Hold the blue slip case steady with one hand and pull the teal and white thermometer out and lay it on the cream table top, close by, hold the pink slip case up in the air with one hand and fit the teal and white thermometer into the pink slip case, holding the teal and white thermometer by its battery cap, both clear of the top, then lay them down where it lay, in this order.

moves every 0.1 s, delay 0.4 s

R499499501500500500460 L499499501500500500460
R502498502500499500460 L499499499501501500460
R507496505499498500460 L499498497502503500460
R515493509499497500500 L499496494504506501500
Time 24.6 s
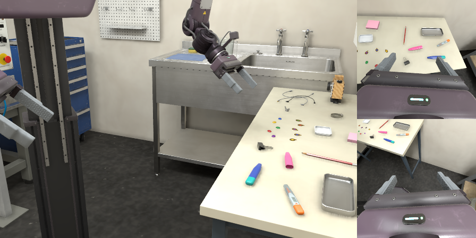C519 R440552388574566508510502400110e319513410 L556565511563563454444494417110e528451531

R524490515498495501460 L499495490507509501500
R533487519498493501461 L500494488509512502500
R538484522498492501500 L500493486510514502500
R539483523497492501500 L500493485510515502500
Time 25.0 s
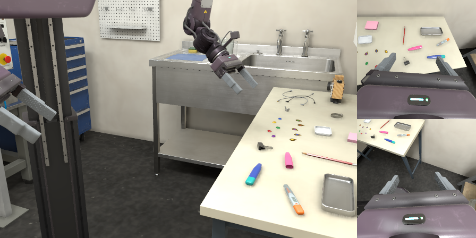C519 R442551389574567509512501401090e321514409 L556564510561564453442496419110e528450531

R539483524497491501500 L500493485510515502460
R539483524498491501500e552504485 L500492486509515502462
R539483524498491501500e554500488 L499492485508515502500
R540483524497491501500e550490483 L500492485508516502500
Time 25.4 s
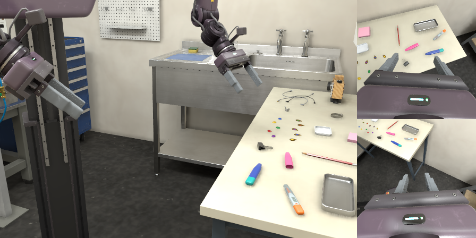C519 R460545399571568516523498403044e340519401 L557562503549573452426506433082e526437529

R539483523497492500500e547482481 L500492486507516502500
R539483523498492500500 L500492486507516502500
R539483524498491500500 L499492486507516502500
R539483524498491500500 L500492485506517502500
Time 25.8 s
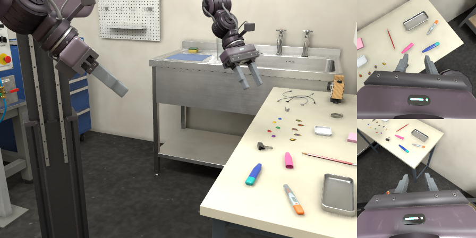C519 R476539409568570522535495407044e358520397 L557559498537580452414510451044e524430526

R539483523498492500500 L500492486505517503500
R537483522498492499500 L499491486504517503500
R533485521498492499500e540482508 L499491486504517502500
R525488516499494499500 L499491485503517502500
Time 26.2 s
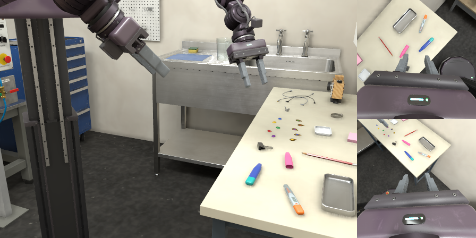C519 R494532419564571528547492412044e379512391 L558556491522586454404511475044e522424522

R515492511499497500500 L499491485503517503500
R507495505500498500500e510488500 L499491486503517503500
R501497502 L499491486502517503500
L499492486501517503500
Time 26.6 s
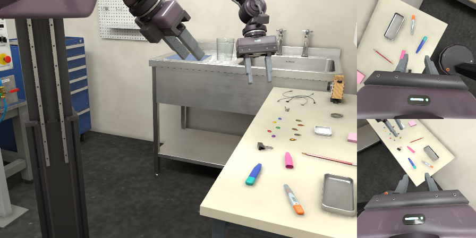C519 R510525429561572534558490419044e398504393 L559553484507589456400508502044e522421517

L500492487501516503500
L500493491500512502500
L499495495500508501500
L498497498
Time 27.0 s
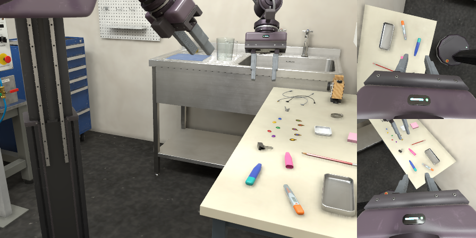C519 R513524431560572536560490421044e403500394 L559550478491591459404503528044e523420512

L499498499500501500500
hold
hold
hold
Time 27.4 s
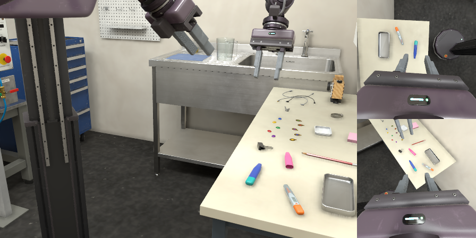C519 R513524431560572536560490421044e403500394 L560547474482591462410500543044e524420508

hold
L498499501
R497498501 L497498502
hold
R497499501
L498499500
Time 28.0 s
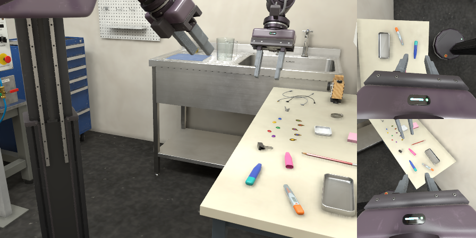C519 R513524431560572536560490421044e403500394 L560547474482591462410500543044e524420508

hold
hold
R498502500e502502500 L499502501e502506500
R498507501e502507500 L498507501e502511500
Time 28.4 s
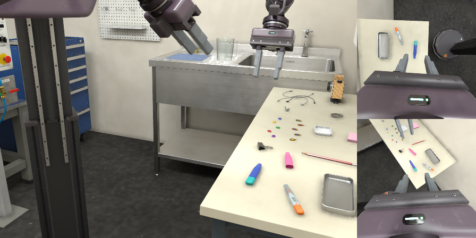C519 R513524431560572536560490421044e403500394 L560547474482591462410500543044e524420508

R498512501e502512500 L498512501e501516500
R499517500e502517500 L499517500e501521500
R499522500e502521501 L499521500e502525500
R498525501e500522501 L498525501e504527500
R498524501e500521501 L498524501e504526500
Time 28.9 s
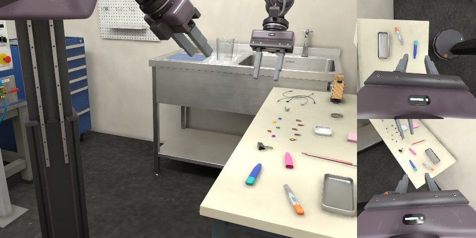C519 R513525431560572536560490421044e403502394 L559549474482591462410500543044e524422508

R498521501e501520501 L498520501e503524500
R498519501e502519501 L498519501e502523500
R498519500e502519500 L498519500e502523500
R498520500e502519500 L499520500e502524500
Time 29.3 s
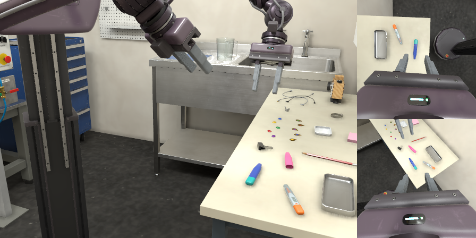C519 R513537431560572536560490421044e403513394 L559560474482591462410500543044e525434508

R499519500e502519500 L499519501e501523500
R499519501e502520501 L498519501e501523500
R498520501e502520501 L498519500e502523499
R498520501e501520501 L499520500e502523499
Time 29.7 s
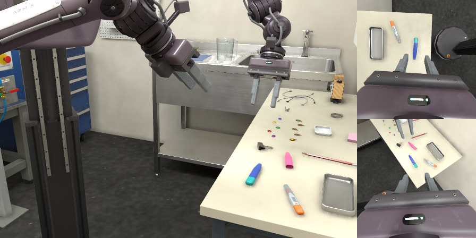C519 R513545431560572536560490421044e402520394 L559568474482591462410500543044e525441508

R498520500e501519500 L499520501e502523500
R499519500e502519500 L498519501e502523500
R499518501e502519501 L498518501e501522500
R498519501e502519501 L499518500e502522500
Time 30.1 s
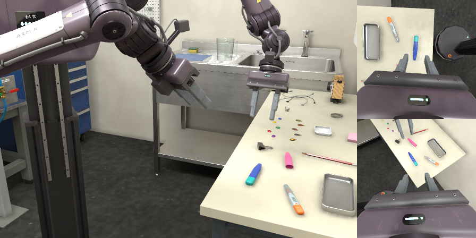C519 R513555431560572536560490421044e402531394 L559579474482591462410500543044e525452508

R498518501e501518500 L499517500e502522500
R498518500e502518500 L498518501e501522500
R499519500e502519500 L498519501e501523500
R499518501e502519501 L499518501e501522500
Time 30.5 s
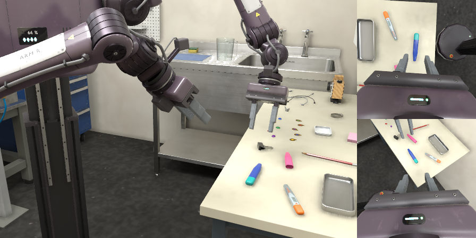C519 R513563431560572536560490420044e403538394 L559587474482591462410500543044e525459508

R499513501e503517500 L499513500e499519499
R498508501e503512500 L499508500e499513499
R498503501
hold
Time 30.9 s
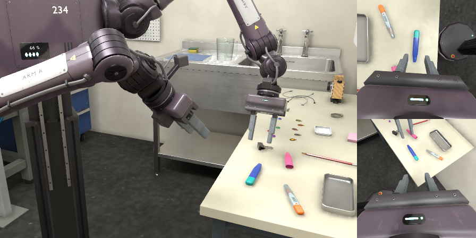C519 R513573431560572536560490421044e403549394 L559596474482591462410500543044e524470508

L498500501
hold
hold
L499503499
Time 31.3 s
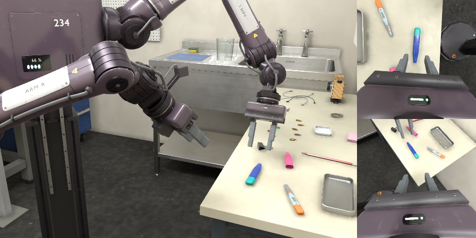C519 R513576431560572536560490421044e403552394 L560599474482591462410500543044e524472508

L498508496
L496516493
L495523491
L495525490501501499500
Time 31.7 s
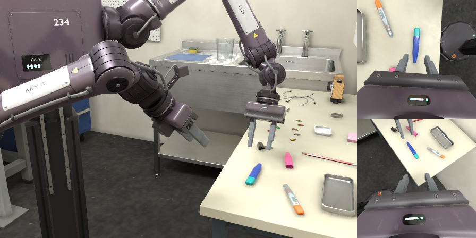C519 R513576431560572536560490421044e403552394 L559600474482591462410500543044e524472508

L495523491
L495518493
L496512495
L497507497
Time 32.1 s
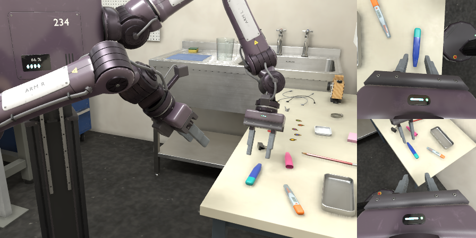C519 R513576431560572536560490421044e403552394 L558607471482591462410500543044e527478508

L497503499
L498502500500500500492
hold
R499500500
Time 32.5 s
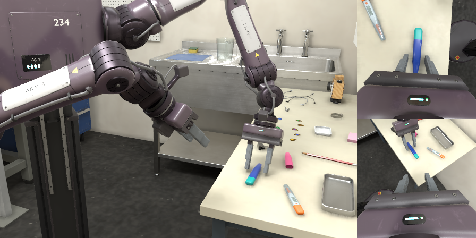C519 R513576431560572536560490421044e403552394 L557616467482591463410500544044e531484507

hold
L498502500499499500492
hold
L498502499500500500492
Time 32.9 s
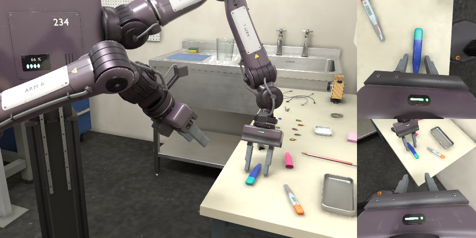C519 R513576431560572536560490421044e403552394 L557616467482591463410500544039e531485507

hold
L498502499500500500492
hold
hold
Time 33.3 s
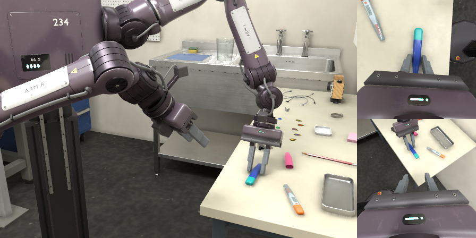C519 R513576431560572536560490421044e403552394 L557616467482591463410500544023e531485507

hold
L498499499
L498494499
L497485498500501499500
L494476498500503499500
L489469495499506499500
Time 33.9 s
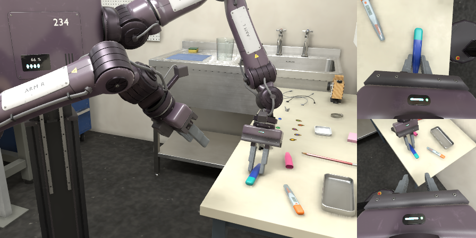C519 R513576431560572536560490421044e403552394 L557616467482591463410500544022e531485507

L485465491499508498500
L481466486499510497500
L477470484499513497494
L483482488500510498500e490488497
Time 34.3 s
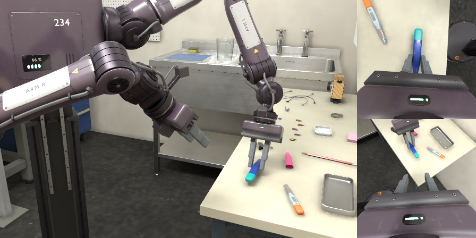C519 R513576431560572536560490421044e403552394 L556610466482591463411501545023e528479506

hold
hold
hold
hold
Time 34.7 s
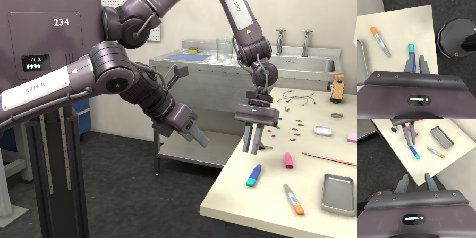C519 R513576431560572536560490421044e403552394 L548595460480592465420506560015e519466502

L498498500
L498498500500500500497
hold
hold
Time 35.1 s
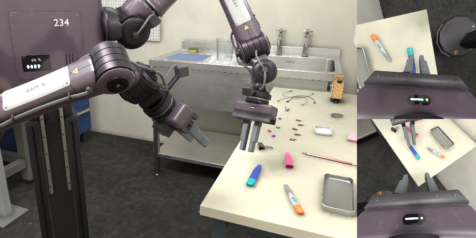C519 R513576431560572536560490421044e403552394 L547595459480592466421505561014e519466503

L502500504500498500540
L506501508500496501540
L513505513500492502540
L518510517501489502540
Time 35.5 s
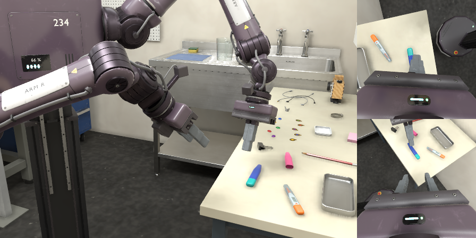C519 R513576431560572536560490421044e403552394 L547595459479592466421505561000e519466503

L519516518501489502529
L517519517501490502500
L511517513500492501500
L506511507500495501500
